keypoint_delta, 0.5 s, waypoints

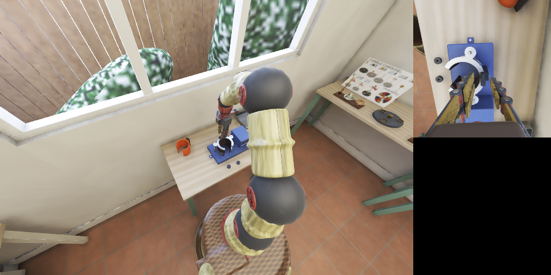R 101 752 592, 0 100 0, -48 0 88, 34. Camera 923, 0 80 60, 100 0 0

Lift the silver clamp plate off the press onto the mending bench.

R500526500483500532516499473
